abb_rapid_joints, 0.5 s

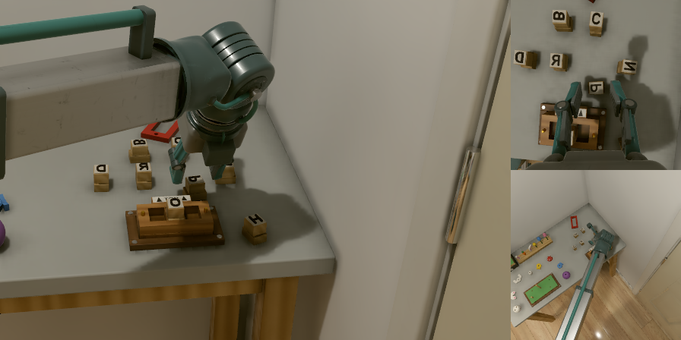R joints -34 83 226 173 28 -71 -69, 745 590 48, -6 49 -87, 99 11 0, 41. Torso joints 654. Camera 587 -300 605, 22 82 -52, 97 -21 7
MoveAbsJ [-34.0,83.5,226.2,173.5,27.7,-71.0,-68.8], vmax, fine, tool0;
g_MoveTo 40.5;
Set_torso [653.7];

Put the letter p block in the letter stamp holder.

MoveAbsJ [-34.1,82.5,228.1,175.5,27.9,-70.1,-69.4], vmax, fine, tool0;
